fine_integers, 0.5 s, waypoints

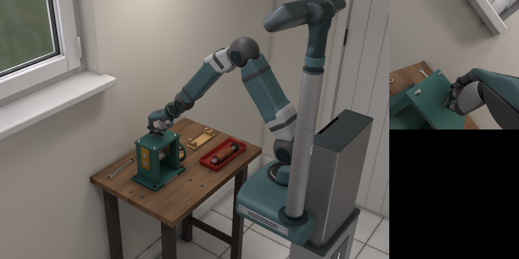R 646 10 205, 12 -10 -99, 99 13 11, 11, tips 16 34 124, 24 61 125, 7 59 125. Base. Camera -555 1240 1266, 54 -66 -52, -77 -64 0
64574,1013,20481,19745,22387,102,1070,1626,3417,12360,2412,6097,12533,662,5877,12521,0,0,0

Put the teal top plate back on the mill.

64534,959,20582,19719,22386,133,0,1657,3319,12361,2423,6215,12533,675,5983,12523,-6,0,2
